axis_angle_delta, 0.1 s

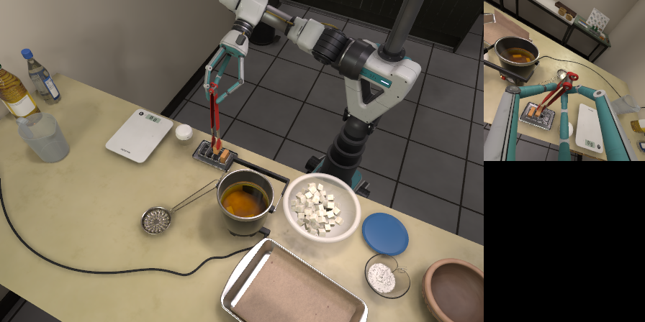R 559 -319 301, 80 15 -58, 18 -98 0, 8, tips 0 -23 198, 3 2 198, -3 2 200. Base. Camera 1086 210 1040, -46 -35 -82, -64 77 3

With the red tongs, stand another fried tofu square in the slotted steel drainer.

position: -0.2 0.0 -0.6; rotation: 0.88 -0.47 0.02 0.1; gripper: 3.5; thumb: 0.0 2.5 -0.9; index: -3.2 -1.8 -1.9; middle: 3.5 -2.0 -2.1
base: 0.0 0.0 0.0
